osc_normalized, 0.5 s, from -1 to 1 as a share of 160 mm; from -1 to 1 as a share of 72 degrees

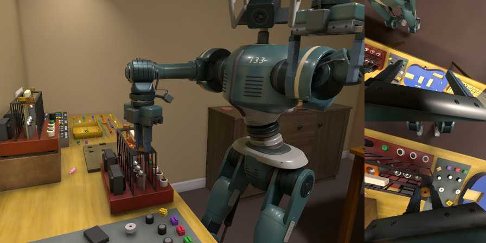R 469 -23 183, 0 0 -100, -28 96 0, 23. L 252 332 408, 0 0 -100, 0 100 0, 110. Base. Camera 767 612 437, -54 -80 -25, -83 56 2

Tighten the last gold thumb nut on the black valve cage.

[-0.002, 0.002, 0.000, 0.000, 0.001, -0.817, 1.00, 0.000, 0.000, 0.000, 0.000, 0.000, 0.000, -1.00, 0.000, 0.000, 0.000]
